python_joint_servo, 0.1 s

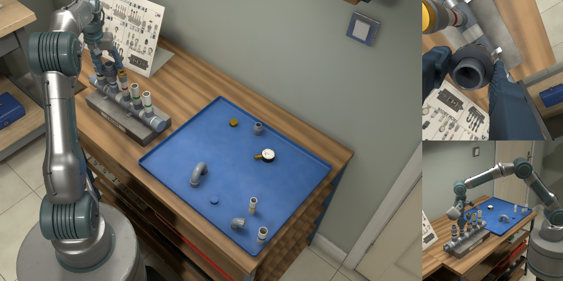R joints -43 34 79 0 67 2, 484 426 204, 0 0 -100, -65 76 0, 55. Torso joints 96. Base. Camera -138 -607 1209, 48 40 -78, 65 -76 1
arm.servo_j([-0.755, 0.592, 1.386, -0.002, 1.162, 0.041])
arm.gripper.move(0.055)
torso.move(0.096)
base.move(0.000, 0.000, 0.000)

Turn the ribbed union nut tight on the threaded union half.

arm.servo_j([-0.753, 0.610, 1.356, -0.001, 1.176, 0.275])
